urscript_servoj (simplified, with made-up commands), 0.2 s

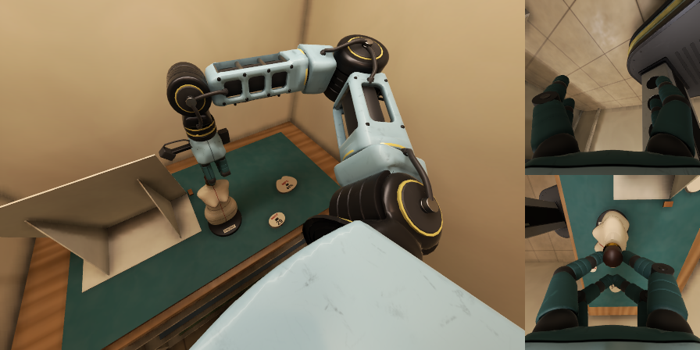R joints 116 54 -104 120 -74 88 -101, 400 -180 1123, 0 0 -100, 97 -26 0, 18, tips 18 -16 131, 19 18 131, -19 5 127, -19 -5 127. L joints -7 20 -82 23 -85 21 -61, -79 289 505, -42 -12 -90, 62 -76 -19, 112, tips 19 66 131, 19 -66 131, -19 -66 131, -19 66 131. Torso joints 783. Base. Head -46 50. Camera 105 -55 1479, 44 -46 -77, -72 -70 0
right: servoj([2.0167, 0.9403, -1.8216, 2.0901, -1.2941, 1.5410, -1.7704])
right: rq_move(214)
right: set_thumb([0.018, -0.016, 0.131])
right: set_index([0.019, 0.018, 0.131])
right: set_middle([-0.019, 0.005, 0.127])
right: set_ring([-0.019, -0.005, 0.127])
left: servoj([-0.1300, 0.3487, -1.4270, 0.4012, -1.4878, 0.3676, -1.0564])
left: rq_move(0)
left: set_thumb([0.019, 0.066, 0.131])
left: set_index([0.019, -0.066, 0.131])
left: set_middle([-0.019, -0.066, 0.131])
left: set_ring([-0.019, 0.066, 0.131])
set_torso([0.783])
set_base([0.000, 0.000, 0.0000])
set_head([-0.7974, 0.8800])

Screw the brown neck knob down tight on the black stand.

right: servoj([2.0705, 0.9279, -1.8724, 2.1280, -1.2693, 1.5093, -1.0486])
right: rq_move(249)
right: set_thumb([0.018, 0.004, 0.122])
right: set_index([0.019, -0.011, 0.116])
right: set_middle([-0.019, -0.011, 0.118])
right: set_ring([-0.019, 0.012, 0.117])
left: servoj([-0.1309, 0.3383, -1.4151, 0.3824, -1.4777, 0.3705, -1.0800])
set_base([0.000, 0.000, 0.0001])
